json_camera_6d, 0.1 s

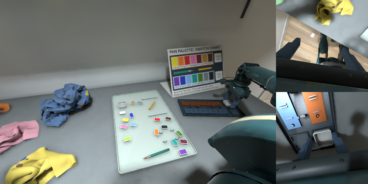R 533 62 688, 0 81 58, 3 -58 81, 52. L -309 141 137, 0 81 59, 87 -30 40, 110. Base. Head -30 36. Camera 477, 0 -81 -59
{"right": {"position": [0.533, 0.062, 0.688], "rotation": [-1.000, -0.016, 0.027, 0.031, -0.581, 0.813], "gripper": 0.052}, "left": {"position": [-0.309, 0.141, 0.137], "rotation": [-0.501, -0.510, 0.699, 0.865, -0.295, 0.405], "gripper": 0.110}, "base": [0.000, 0.000, 0.000], "head": [-0.523, 0.629]}

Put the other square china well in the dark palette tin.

{"right": {"position": [0.529, 0.049, 0.680], "rotation": [-0.999, -0.017, 0.028, 0.033, -0.584, 0.811], "gripper": 0.049}, "left": {"position": [-0.309, 0.140, 0.137], "rotation": [-0.501, -0.510, 0.699, 0.865, -0.295, 0.405], "gripper": 0.110}, "base": [0.000, 0.000, 0.000], "head": [-0.523, 0.629]}
